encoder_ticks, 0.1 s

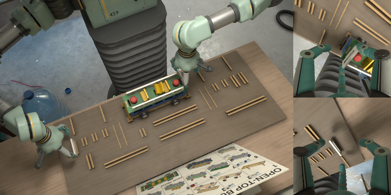R joints 85 71 -97 105 -123 95 -23, 433 -423 88, 0 0 -100, -87 -49 0, 96, tips 0 -56 147, 48 28 147, -48 28 147. L joints 98 34 -102 128 -120 100 32, 377 133 148, -1 6 -100, 86 -50 -3, 75, tips 0 49 147, 35 -20 146, -40 -24 147. Torso joints 433. Base. Camera 781 -131 914, -44 9 -89, 38 92 -9
3012,2855,947,3243,643,3123,1786,96,0,-56,147,48,28,147,-48,28,147,3161,2432,883,3500,680,3185,2413,75,0,49,147,35,-20,146,-40,-24,147,433,0,0,2048

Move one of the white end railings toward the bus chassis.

3012,2855,947,3244,643,3123,1787,96,0,-56,147,48,28,147,-48,28,147,3161,2432,883,3501,680,3185,2413,58,0,40,146,29,-17,145,-30,-15,145,433,0,0,2048
